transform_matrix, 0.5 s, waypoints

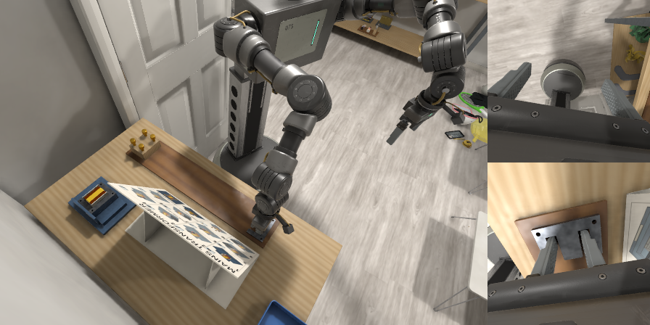R 561 -417 24, 0 0 -100, 40 -92 0, 38. L 611 70 279, 0 0 -100, 0 -100 0, 110. Base. Camera 785 -710 901, -45 36 -82, 54 84 7
right matrix: 0.918 0.398 0.000 0.561 0.398 -0.918 -0.001 -0.417 0.000 0.001 -1.000 0.024; gripper: 0.038
left matrix: 1.000 0.000 0.000 0.611 0.000 -1.000 0.000 0.070 0.000 0.000 -1.000 0.279; gripper: 0.110
base: 0.000 0.000 0.000

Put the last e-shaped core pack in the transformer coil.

right matrix: 0.919 0.395 0.001 0.561 0.395 -0.919 0.002 -0.417 0.002 -0.002 -1.000 0.022; gripper: 0.000
left matrix: 1.000 -0.001 -0.004 0.612 -0.001 -1.000 0.002 0.070 -0.004 -0.002 -1.000 0.279
